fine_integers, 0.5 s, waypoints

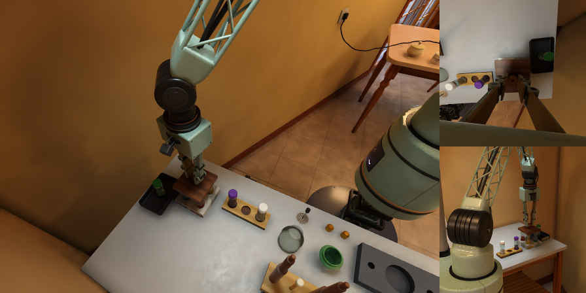R 687 455 168, 0 0 -100, 98 -20 0, 28. Camera 416 755 771, 32 -56 -76, -88 -47 -2
68666,45528,16849,24370,19817,-20,2837

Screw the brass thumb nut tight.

68683,45540,16942,28835,12521,26,2313
